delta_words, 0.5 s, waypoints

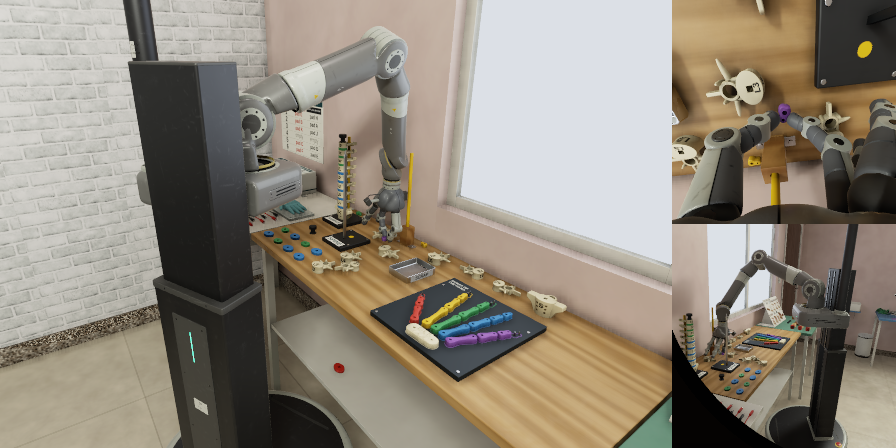R 182 594 1393, -2 100 5, -42 -6 91, 8, tips 0 -18 176, 30 114 166, 0 14 178, -30 114 165. Base. Camera 644, 0 37 93, 100 0 0

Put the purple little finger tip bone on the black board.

R right 60 up 18 near 169 cw 2 close 8t500502500i500500500m500496499r500500500 B500500500
